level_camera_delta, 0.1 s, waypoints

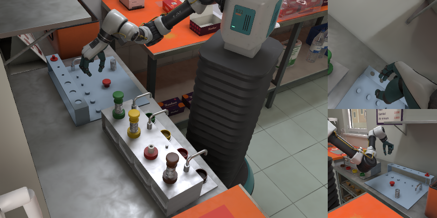R -229 804 1111, -1 100 4, -86 1 -52, 32, tips 15 23 125, 24 70 125, 6 70 125, -10 40 66, -22 39 60. Base. Camera 1834, 5 67 74, 100 -7 0

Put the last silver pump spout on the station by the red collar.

R456540556501527499501t500500500i500500500m500500500r500500500l501500499 B500499500
